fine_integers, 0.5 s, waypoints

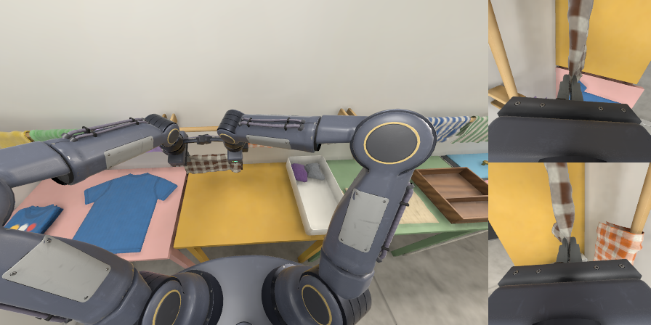R 494 7 337, 40 0 -92, 92 0 40, 3. L 492 194 337, 41 1 -91, -91 0 -41, 2. Base. Head -3 49. Camera 51 -3 803, 66 -3 -75, -5 -100 0
49376,709,33692,19936,19989,4121,259,49245,19447,33734,-19885,19858,-4194,249,0,0,0,-519,8494

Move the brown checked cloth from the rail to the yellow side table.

51446,-8037,20204,20583,20605,3144,368,51299,10792,20245,-20626,20614,-3117,335,-9,20,-2,-545,8494
